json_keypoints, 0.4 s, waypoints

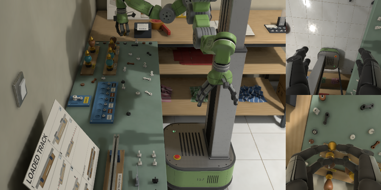R 485 -328 104, -1 1 -100, -39 92 1, 17, tips 18 -19 131, 18 14 131, -18 8 128, -18 -9 128. L 54 565 210, 0 0 -100, 100 7 0, 126, tips 18 74 147, 18 -74 147, -18 -74 147, -18 74 147. Base. Camera 348 1728 1016, 0 -83 -56, -100 0 -1
{"right": {"points": [485.6, -328.9, 223.6, 492.2, -345.1, 103.5, 477.6, -311.0, 103.8], "thumb": [18.4, -18.8, 131.5], "index": [18.4, 14.3, 131.4], "middle": [-18.4, 7.6, 128.3], "ring": [-18.4, -9.3, 128.3]}, "left": {"points": [53.9, 564.8, 329.8, 127.0, 569.7, 210.0, -18.8, 560.0, 209.7], "thumb": [18.4, 74.0, 146.6], "index": [18.4, -74.1, 146.5], "middle": [-18.4, -74.1, 146.5], "ring": [-18.4, 74.1, 146.5]}, "base": [0.0, 0.0, 0.000]}

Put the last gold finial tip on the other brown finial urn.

{"right": {"points": [492.6, -325.5, 228.9, 500.8, -331.4, 108.8, 481.8, -318.5, 109.1], "thumb": [18.4, -15.2, 128.9], "index": [18.4, 8.8, 128.4], "middle": [-18.4, 9.6, 129.6], "ring": [-18.4, -11.3, 129.6]}, "left": {"points": [53.1, 565.0, 329.9, 126.7, 568.5, 210.3, -19.2, 560.8, 209.5]}, "base": [0.3, 0.6, 0.000]}
